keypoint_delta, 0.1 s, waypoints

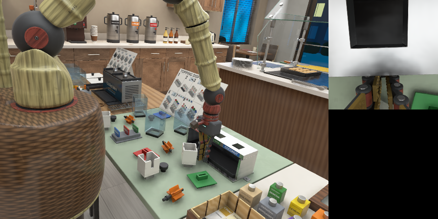R 213 543 882, 0 100 0, 57 0 -82, 7. Base. Camera 1337, 3 36 93, 100 -8 0

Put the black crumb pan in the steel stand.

R500500500477500533523500467 B500500500
